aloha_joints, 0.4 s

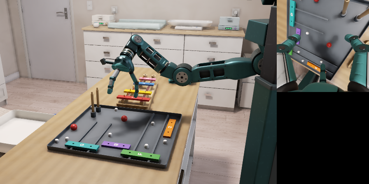R joints -67 70 58 60 -98 128, 175 605 926, -29 21 -93, 77 -53 -36, 134, tips 0 -76 152, 65 37 153, -65 38 153. Torso joints 435. Base. Camera -991 657 1366, 93 -11 -35, -12 -99 0
[-1.173, 1.216, 1.009, 1.049, -1.714, 2.232, 0.91, 0.000, -0.076, 0.152, 0.065, 0.037, 0.153, -0.065, 0.038, 0.153, 0.435, 0.000, 0.000, 0.000]

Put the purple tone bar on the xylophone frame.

[-1.172, 1.216, 1.010, 1.049, -1.714, 2.232, 0.91, 0.000, -0.076, 0.152, 0.065, 0.038, 0.153, -0.066, 0.037, 0.153, 0.435, 0.026, 0.003, 0.224]
